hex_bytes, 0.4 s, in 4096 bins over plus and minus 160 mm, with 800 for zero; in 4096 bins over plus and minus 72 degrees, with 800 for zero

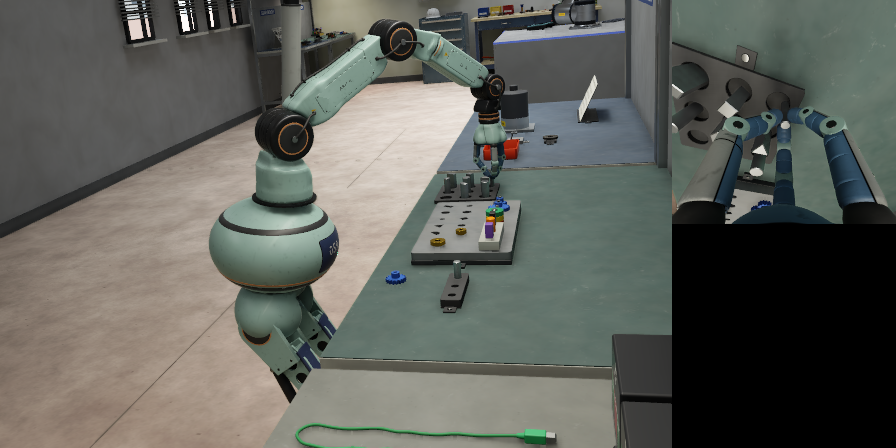R 396 543 2148, -1 100 0, 90 1 -44, 8, tips 0 -10 147, 11 7 147, -10 6 147. Base. Camera 572, -3 29 96, 99 11 0

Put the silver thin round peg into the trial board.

7FF7FF7D9800800800FFF8008457D47A17D57C48557D57C5800800800
